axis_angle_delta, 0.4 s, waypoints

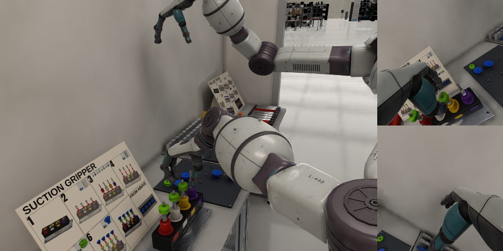R 836 -53 582, 0 0 -100, 100 0 0, 119, tips 21 -14 152, 30 130 154, 6 130 155. L 625 330 181, 9 1 -100, -100 0 -9, 42, tips 21 -27 153, 33 -89 155, 9 -89 155. Base. Camera 262 1032 670, 40 -84 -36, -91 -42 -4

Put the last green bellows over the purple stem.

right position: 0.0 0.0 0.0
left position: 3.2 -3.6 3.2; rotation: 0.00 0.14 0.99 8.6; thumb: 0.0 0.0 0.0; index: 0.0 0.0 0.0; middle: 0.0 -0.1 0.0
base: 0.0 0.0 0.0
